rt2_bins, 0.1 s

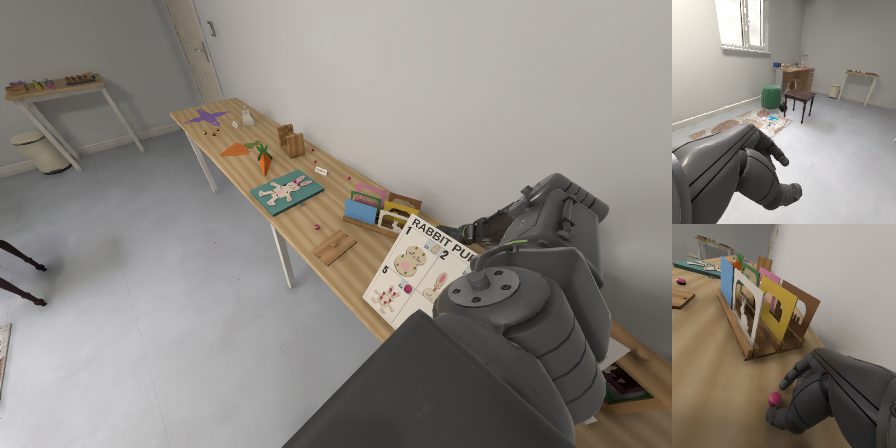R 291 -655 15, 18 32 -93, 87 -49 0, 14, tips 13 20 104, 13 58 105, 5 36 62, -8 33 56, -18 32 50. L 380 426 81, 56 -43 -71, -61 -79 -1, 14, tips 12 -20 105, 13 -58 105, 6 -37 62, -8 -34 55, -18 -33 50. Base. Head -40 46. Camera 113 -53 670, 53 -45 -72, -64 -77 0

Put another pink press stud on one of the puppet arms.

0 128 128 128 128 128 128 209 128 128 128 128 128 128 128 128 128 128 128 128 128 128 128 128 128 128 128 128 128 210 128 128 128 128 128 128 128 128 128 128 128 128 128 128 128 128 128 128 128 128
